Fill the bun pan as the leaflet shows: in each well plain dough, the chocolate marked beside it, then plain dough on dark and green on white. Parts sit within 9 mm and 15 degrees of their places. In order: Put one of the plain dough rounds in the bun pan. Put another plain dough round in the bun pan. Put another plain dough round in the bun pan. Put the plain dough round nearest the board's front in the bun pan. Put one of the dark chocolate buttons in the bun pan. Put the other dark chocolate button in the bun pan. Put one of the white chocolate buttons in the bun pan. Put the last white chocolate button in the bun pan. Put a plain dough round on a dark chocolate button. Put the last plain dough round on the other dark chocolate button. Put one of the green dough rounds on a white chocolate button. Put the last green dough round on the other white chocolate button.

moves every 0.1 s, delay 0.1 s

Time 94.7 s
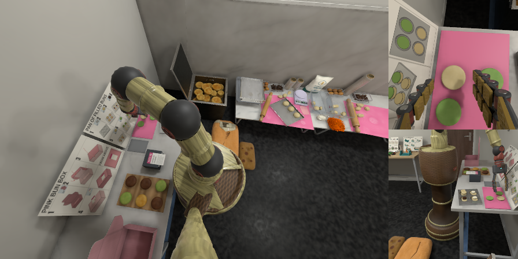C564 R396740400493591540600508501068e449590334

hold
hold
hold
hold
R502500501
hold
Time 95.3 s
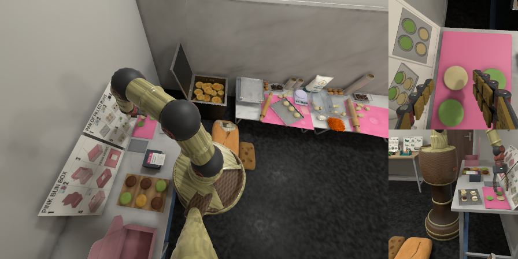C564 R395740400492591541600508501068e448591334

hold
hold
R501504503493501499500
R501510506486502497500
R500514509483503497500
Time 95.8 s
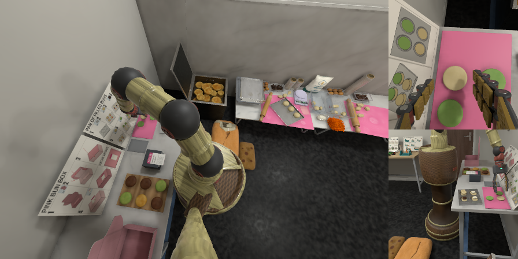C564 R395740401493592537600508500068e447590337

R500515508482502497500
R501514505481502497500
R501513503481502498500
R500513501486501499500
R500513500493500500500
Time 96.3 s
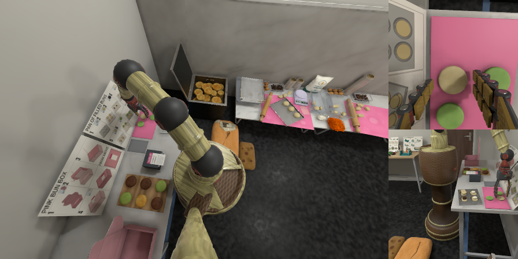C564 R395749404500600506600500494068e443598352

R500509499
hold
hold
hold
R501499499
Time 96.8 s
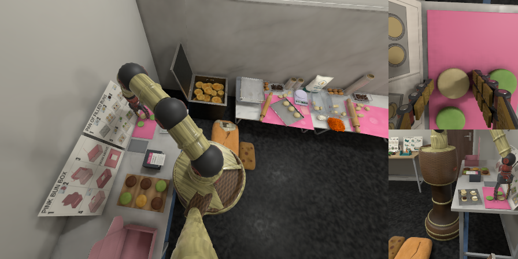C564 R395753405500600500600500494068e443603355

R501499499500500500463
hold
hold
hold
hold
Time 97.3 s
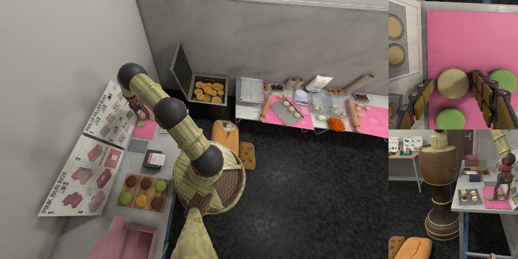C564 R395753405500600500600500494068e443603355

hold
hold
hold
hold
hold
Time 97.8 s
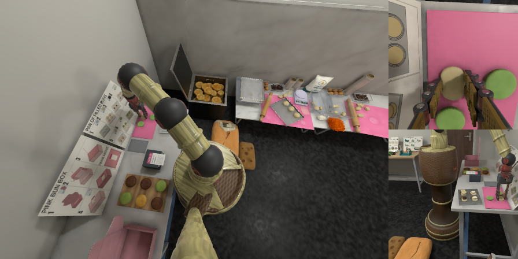C564 R395753405500600500600500494033e443603355

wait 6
R501498499500500500497
R501498499500500500496
R500498499500500500509
R500498498
hold
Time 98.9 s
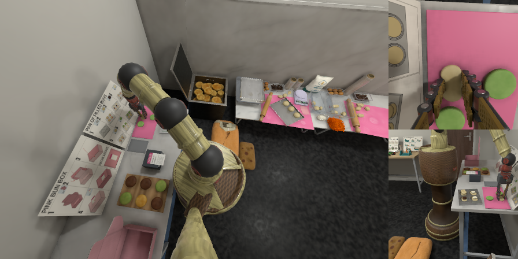C564 R395753405500600500600500494028e443603355

hold
R501498499
hold
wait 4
R501496499
R501489499
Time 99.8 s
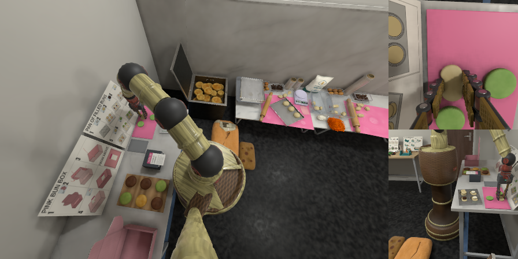C564 R395753404500600500600500494031e443603355

R503480499
R511471499
R523467499
R539475498
R551487497
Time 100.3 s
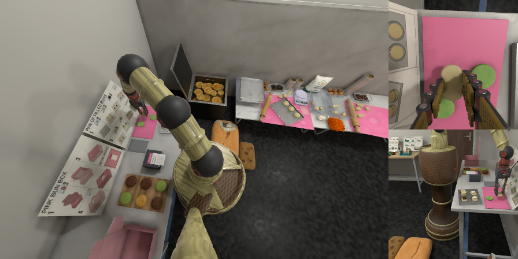C564 R402741404500600501600500494031e447593354

R558497497
R557498498
R557499497
R557498497
R558498496
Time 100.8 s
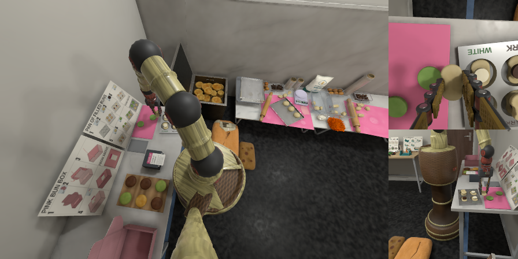C564 R431740403499600500600501494031e461582356

R557498496
R554499496
R548501497
R535506498
R522511498
